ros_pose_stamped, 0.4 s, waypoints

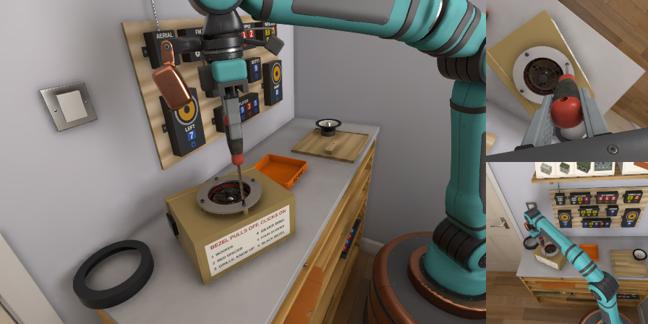R 603 433 1139, 0 0 -100, -63 78 0, 30. Camera 377 824 1301, 43 -78 -46, -90 -43 -10
pose: {position: {x: 0.6029, y: 0.4335, z: 1.1393}, orientation: {x: 0.335, y: -0.942, z: 0.000, w: 0.002}}
gripper: {position: 0.0302}

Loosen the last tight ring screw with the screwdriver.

pose: {position: {x: 0.6020, y: 0.4350, z: 1.1348}, orientation: {x: 0.773, y: -0.635, z: 0.000, w: 0.002}}
gripper: {position: 0.0210}
